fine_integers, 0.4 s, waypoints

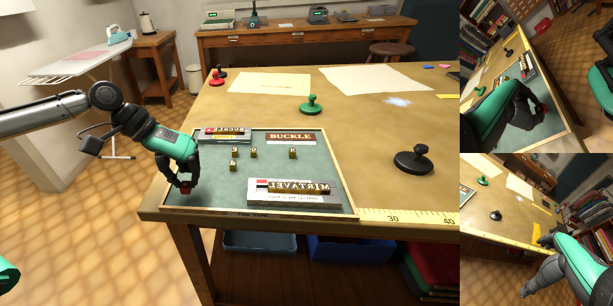R 415 -418 343, 0 0 -100, 100 0 0, 96, tips 15 -12 123, 21 106 124, 4 106 125, -13 107 122, -28 104 102. L 395 292 57, 0 0 -100, -38 93 0, 7, tips 15 -30 124, 16 -61 125, 7 -44 68, -9 -40 59, -21 -39 54. Base. Head 26 31. Camera 149 40 400, 68 38 -62, 43 -90 -7
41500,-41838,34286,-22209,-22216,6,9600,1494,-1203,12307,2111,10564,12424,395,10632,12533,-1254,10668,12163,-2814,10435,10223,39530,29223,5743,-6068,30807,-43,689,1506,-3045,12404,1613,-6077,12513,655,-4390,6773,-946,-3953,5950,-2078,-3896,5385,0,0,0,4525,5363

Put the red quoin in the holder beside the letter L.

41504,-41847,34278,-22209,-22215,4,9600,1492,-1200,12307,2112,10562,12425,393,10631,12533,-1256,10666,12164,-2815,10434,10224,41179,25525,7954,221,31365,858,0,1691,-4727,11860,1840,-4485,11904,657,-4392,6374,-994,-4065,5734,-2058,-3942,5282,-14,-2,-3,4520,5364
